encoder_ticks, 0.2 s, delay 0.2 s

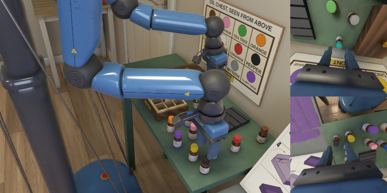R joints 33 -15 109 3 -91 -33, 318 -355 97, 7 1 -100, 0 100 1, 42. L joints -31 26 59 -7 -75 32, 560 -44 100, 21 1 -98, 0 100 1, 42. Torso joints 831. Base. Camera -34 -762 657, 30 75 -59, 92 -38 -1
2418,1878,3289,2080,1015,1677,42,1695,2344,2716,1972,1200,2417,42,831,0,0,2048

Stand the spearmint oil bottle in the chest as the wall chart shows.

2431,1883,3283,2076,1017,1664,42,1696,2344,2717,1973,1201,2416,42,831,0,0,2048
